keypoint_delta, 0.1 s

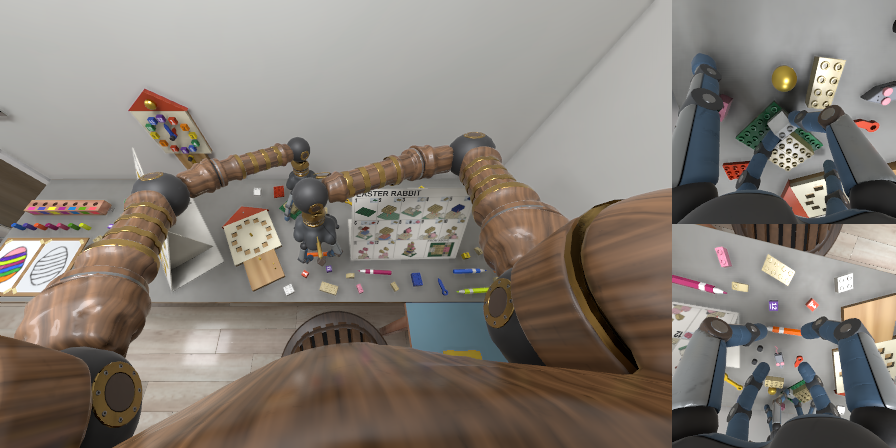R -59 698 308, 0 100 0, -83 0 55, 72, tips 0 -46 179, 46 0 179, 0 46 178, -46 0 179. L -138 828 583, -3 100 -6, 79 -1 -61, 25, tips 0 22 178, 123 0 175, 0 -22 178, -115 0 177. Base. Camera 855, 0 87 49, 100 0 0

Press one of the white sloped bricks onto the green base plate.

R499500500505501497497501502t500500500i500500500m499500500r500500500 L496501491487500508512500491t500474484i506500496m500539473r499500499 B500500500
